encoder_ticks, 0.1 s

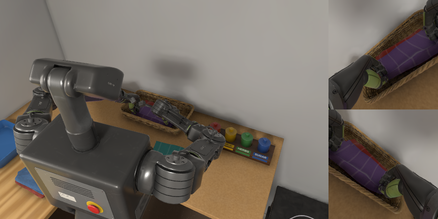R joints 60 11 -79 75 23 -70 75, 583 11 42, 5 5 -100, 100 -7 5, 3, tips 15 39 124, 21 57 125, 4 57 125, -12 57 122, -27 59 109. L joints 71 41 -94 78 53 -38 45, 609 202 39, 2 -5 -100, -98 20 -3, 3, tips 16 -39 124, 21 -57 125, 4 -57 125, -13 -57 121, -28 -58 109. Torso joints 456. Base. Camera -302 -354 971, 69 29 -66, 35 -93 -5
2726,2168,1154,2903,2306,1247,2896,3,15,39,124,21,57,125,4,57,125,-12,57,122,-27,59,109,2853,2510,983,2941,2647,1614,2561,3,16,-39,124,21,-57,125,4,-57,125,-13,-57,121,-28,-58,109,456,0,0,2048

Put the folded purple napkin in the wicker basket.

2726,2167,1154,2901,2307,1248,2896,11,15,33,125,21,60,125,4,60,125,-12,60,122,-28,62,109,2854,2509,983,2940,2648,1614,2560,10,15,-33,124,21,-60,125,4,-60,125,-13,-61,121,-28,-62,109,456,0,0,2048
